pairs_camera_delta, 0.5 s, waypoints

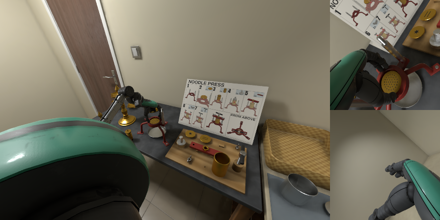R 555 207 -142, 11 -63 77, 95 -16 -27, 96, tips 15 -12 123, 21 106 124, 4 106 125, -13 107 122, -28 104 102. L -62 48 681, 11 83 54, -86 35 -36, 56, tips 14 -12 125, 24 -83 126, 6 -83 126, -10 -41 59, -22 -40 54. Base. Head 52 29. Camera 519, -8 -84 -53

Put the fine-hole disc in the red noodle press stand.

R: position x=+0 y=+0 z=+0 | L: position x=-1 y=-7 z=-4 rotation rx=+0.1 ry=+0.1 rz=-0.1 grip=+8 thumb thumb_x=+1 thumb_y=+4 thumb_z=+0 index index_x=+0 index_y=-3 index_z=+0 middle middle_x=+0 middle_y=-3 middle_z=+0 ring ring_x=+0 ring_y=+0 ring_z=+2 little little_x=+0 little_y=+0 little_z=+2 | base forward=+0 left=+0 turn_left=+0.0
